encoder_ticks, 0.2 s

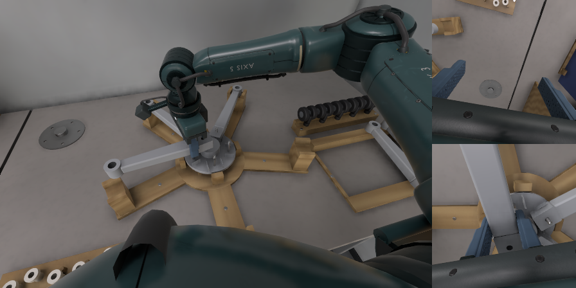R joints 94 21 -101 96 -87 80 -28, 444 -44 131, -1 0 -100, 98 21 -1, 35. L joints -10 129 26 92 129 -99 18, 386 389 424, 0 0 -100, 0 100 0, 110. Torso joints 401. Base. Head -15 49. Camera 105 -20 526, 63 -17 -76, -26 -97 0
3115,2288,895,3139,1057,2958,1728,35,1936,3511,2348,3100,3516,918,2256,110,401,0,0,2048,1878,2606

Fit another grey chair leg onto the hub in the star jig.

3098,2234,899,3078,1053,2953,1665,24,1937,3512,2348,3100,3517,917,2257,110,401,0,0,2048,1880,2605
